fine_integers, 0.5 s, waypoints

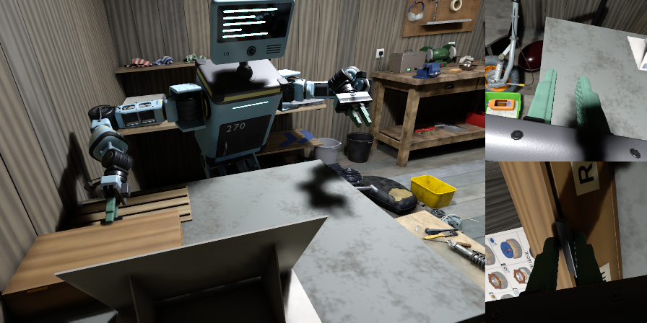R 468 -623 84, 81 -26 -52, -51 11 -85, 19. L 633 163 264, 83 -29 -47, -33 -94 1, 22. Base. Camera 1261 -553 558, -83 38 -42, 44 89 -7
46840,-62292,8369,-14315,18541,-10805,1861,63268,16257,26401,25180,-4158,14998,2219,0,0,0

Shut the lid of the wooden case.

46828,-62302,8118,-14304,18527,-10810,1846,63285,16273,26361,25101,-4110,15125,2219,1,2,1
